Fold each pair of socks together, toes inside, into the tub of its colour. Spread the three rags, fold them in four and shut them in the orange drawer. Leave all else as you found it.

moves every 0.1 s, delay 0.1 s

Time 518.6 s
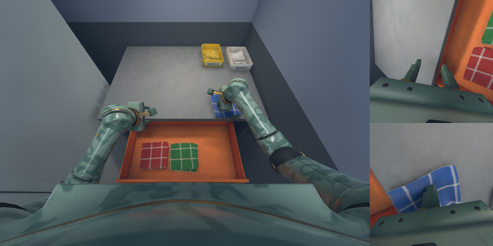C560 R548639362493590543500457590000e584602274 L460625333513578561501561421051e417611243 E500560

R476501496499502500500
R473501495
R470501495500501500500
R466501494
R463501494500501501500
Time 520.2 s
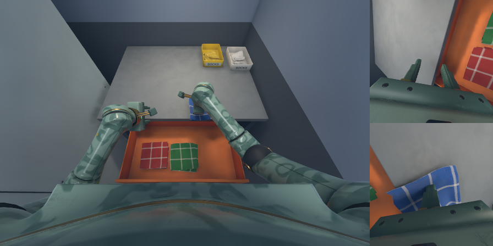C560 R515639356495590543504457590000e562604276 L460625333513578561501561421051e417611243 E500560

R464501495
R470501495499501500500
R476501494
R484501494500501501500
R490500494501501501510
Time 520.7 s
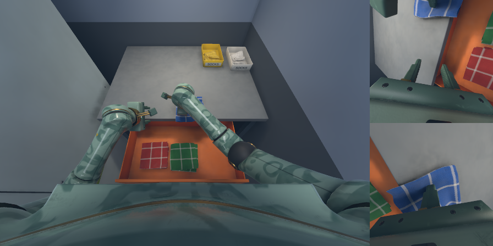C560 R498639354496591542506458591000e549601278 L460625333513578561501561421051e417611243 E500560

R496493494502500501507
R501487493503498502500
R506479494505497503504
R511478492505497503521 L502500499
R520483487506497502500 L511501498501500500500
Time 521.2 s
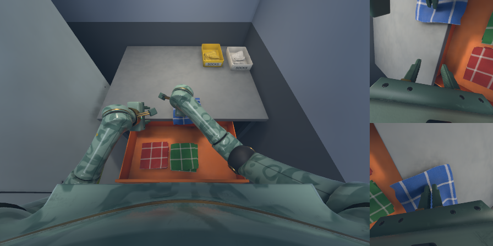C560 R497634350493588547506453588010e551604274 L460625333513578561501561421051e417611243 E500560

R529489481508496501515 L522503497502500500500
R536493475510496500500 L534506495502500500500
R537495472510497500505 L540508494503500500500
R530499474508498500500 L540507494503500500500
R522503477506498500505 L537506494502500500500
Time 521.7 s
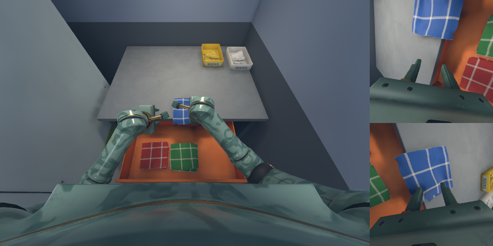C560 R512628340487580559502441581045e568611261 L472628332513576563501564423051e426613243 E500560

R515507479506498500500 L534506495502500500500
R511509481506498500500 L532506495503500500500
R506507487 L521504496
L507501498
hold
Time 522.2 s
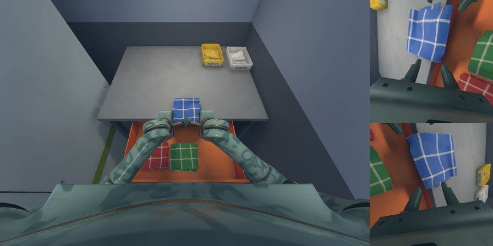C560 R520631330485573566500433574050e582612251 L489631330513573567501567426051e436615242 E500560

hold
hold
Le488497511
L500500500e476493522
Le472490528
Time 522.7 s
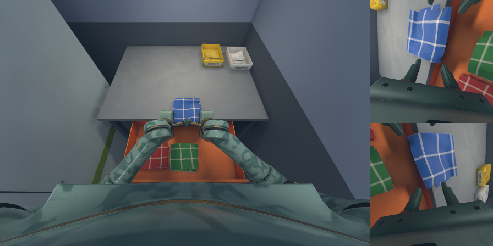C560 R520631330485574566499433574050e583612251 L489631330513573567501567426051e435615244 E500560

Le474488527
Le483491519
hold
hold
hold
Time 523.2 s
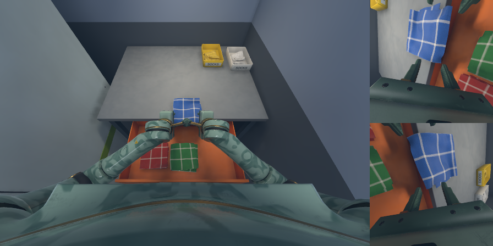C560 R520631330485574566499433574050e583612250 L489631330513573567501567426051e424611254 E500560

R516495508497500500500 L507499499500499499497
R531491517494501499500 L514500498501497498495
R538489521492501499500 L520501497501496498500
R537490521492500499500 L521501496502496498500
R536491521492500500500 L523501496502496499500
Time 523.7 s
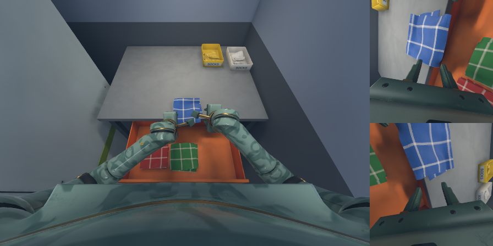C560 R530628336486578561499439579050e587610255 L494631329512573568505568426046e429612254 E500560

R534493520492501500500 L526502496501496499496
R533493519492501499500 L530502496501495497500
R533494519492501499500 L533502496502494496500
R531495519492501499500 L537503496502493496500
R528496517492501499500 L537503496502493496500
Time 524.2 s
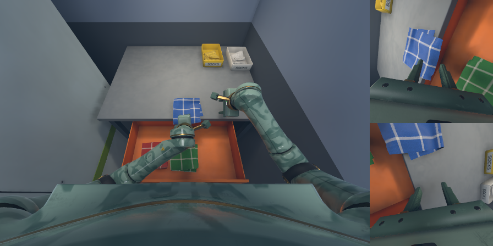C560 R548624347488587548499451587050e594604264 L509632327509570571514569429042e445614252 E500560

R517497511 L525502497
R506499504498500499500 L509500498501498499497
L500499499501500500497
hold
hold
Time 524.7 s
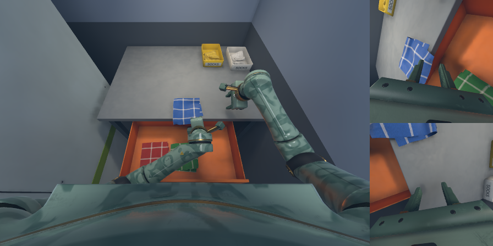C560 R556624352489590542499458591050e596600270 L519633326506568573521570432039e455613251 E500560

hold
L500504500500501500503e497499505
L501508501501501501505
L501508501501501502500
L500506502501502502500
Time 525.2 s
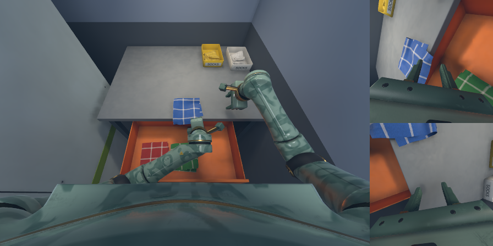C560 R556624352489590542499458591050e596600270 L520635327507568573520571432044e454613253 E500560

L500504508
L500503514
L501502517
L501501516500500500497
L500500510500500500497
